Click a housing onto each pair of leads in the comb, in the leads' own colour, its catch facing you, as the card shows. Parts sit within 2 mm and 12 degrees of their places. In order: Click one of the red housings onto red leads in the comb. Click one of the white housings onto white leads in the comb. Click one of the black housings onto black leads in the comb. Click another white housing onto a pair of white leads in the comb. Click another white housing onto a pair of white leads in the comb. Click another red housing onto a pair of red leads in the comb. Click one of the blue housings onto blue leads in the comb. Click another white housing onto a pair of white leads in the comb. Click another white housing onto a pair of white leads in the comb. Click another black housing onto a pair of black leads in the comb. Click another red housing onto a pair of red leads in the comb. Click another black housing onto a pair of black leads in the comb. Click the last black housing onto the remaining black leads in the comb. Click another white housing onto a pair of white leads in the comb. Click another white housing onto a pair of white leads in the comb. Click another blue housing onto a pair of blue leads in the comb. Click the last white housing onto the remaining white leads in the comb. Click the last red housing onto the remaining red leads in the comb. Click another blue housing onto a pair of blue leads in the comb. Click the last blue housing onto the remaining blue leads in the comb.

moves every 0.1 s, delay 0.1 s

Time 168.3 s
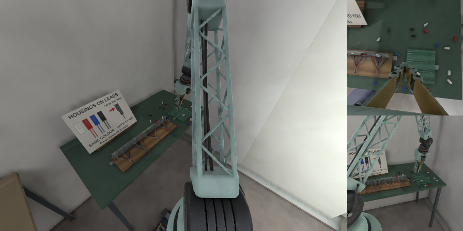C540 R507668480479597508567508574010e525494399

R462501490480494483500
R464503490480494479500
R466505491481495475500
R469506491483496473500
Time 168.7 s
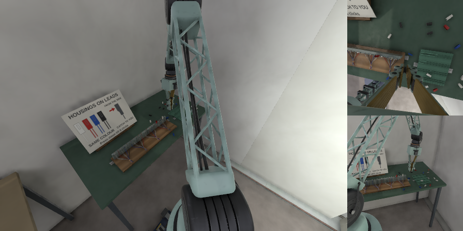C540 R492667476500598482563514576010e506504406

R474508492486497473500
R479509493489498475500
R485510495492498479500
R489510496494499483500
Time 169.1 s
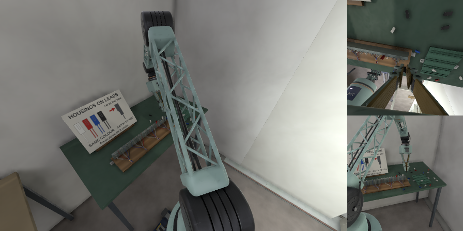C540 R481669473533587464564507576010e482525413

R492508497496499488500
R495507497497500492500
R497505498
R499503499499500498500
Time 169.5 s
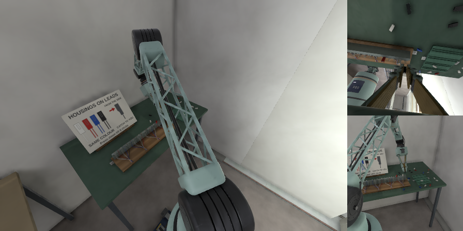C540 R478672472548578459564500577010e472538417

hold
hold
hold
R500504500501499500500
